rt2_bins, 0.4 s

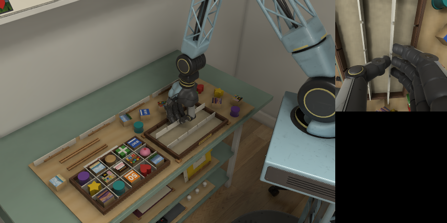R 542 -117 65, 11 -2 -99, 93 -35 11, 0, tips 0 -12 175, 30 9 177, 0 9 177, -30 9 177. Base. Camera 170 917 987, 30 -72 -63, -92 -40 2

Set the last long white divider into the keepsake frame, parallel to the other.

0 127 127 124 127 128 128 255 128 128 128 128 128 128 128 128 128 128 128 128 128 128 128
